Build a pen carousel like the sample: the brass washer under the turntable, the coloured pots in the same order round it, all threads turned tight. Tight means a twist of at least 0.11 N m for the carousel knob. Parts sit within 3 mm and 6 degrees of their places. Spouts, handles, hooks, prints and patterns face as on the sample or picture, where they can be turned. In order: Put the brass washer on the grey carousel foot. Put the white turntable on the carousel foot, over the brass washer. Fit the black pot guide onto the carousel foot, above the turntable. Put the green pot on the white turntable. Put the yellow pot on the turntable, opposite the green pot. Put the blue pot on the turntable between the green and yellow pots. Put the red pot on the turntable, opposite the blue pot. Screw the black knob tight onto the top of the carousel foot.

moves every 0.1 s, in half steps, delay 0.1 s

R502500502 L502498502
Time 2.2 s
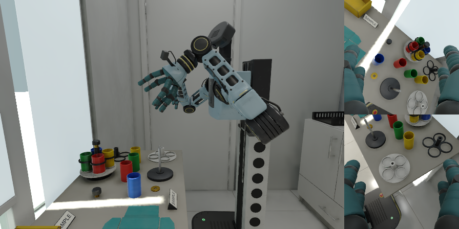C511 R490540529465566433415508552112t519434631i519566631m481566631r481434631e531554619 L484515417424565493456457579112t519566631i519434631m481434631r481566631e569536393

R502494502 L502494502
R502484502e500484500 L502484502e500484500
R502466500e500468500 L502466502e500468500
R502450500e500450500 L504448502e500450500
R504434500e494440498 L504434502e496438498
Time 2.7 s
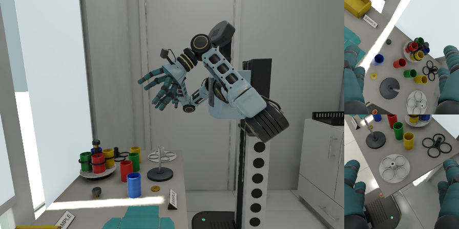C511 R490537529465566433415508552112t519434631i519566631m481566631r481434631e531552619 L484513417424565493456457579112t519566631i519434631m481434631r481566631e569534393

R502430502e492436498 L504428500e494434496
R502434502e494440498 L502434500e496436498
R502440502e498444500 L502440502e498442500
R502442502e500444500 L502442502e500444500
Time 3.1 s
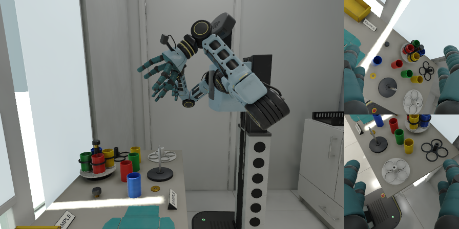C511 R490527529465566433415508552112t519434631i519566631m481566631r481434631e530542619 L484502416424565493456457579112t519566631i519434631m481434631r481566631e568524393

R502444502e502444500 L502442502e500444500
R502442502e500442500 L502440502e500442500
R502444502e502444500 L502442502e502442500
R502450502e506446502 L502450502e506448502
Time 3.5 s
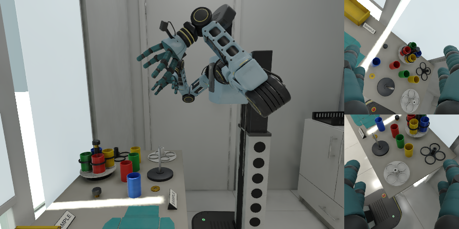C511 R490518529465566433415508552112t519434631i519566631m481566631r481434631e530533618 L484493416424565493456457579112t519566631i519434631m481434631r481566631e568514393

R502464502e510458504 L502464502e508462504
hold
L504492502
hold
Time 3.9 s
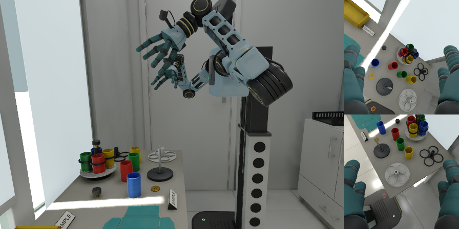C511 R490511529465566433415508552112t519434631i519566631m481566631r481434631e531526619 L484487417424565493456457579112t519566631i519434631m481434631r481566631e569507393

hold
hold
B499505508
B498513524
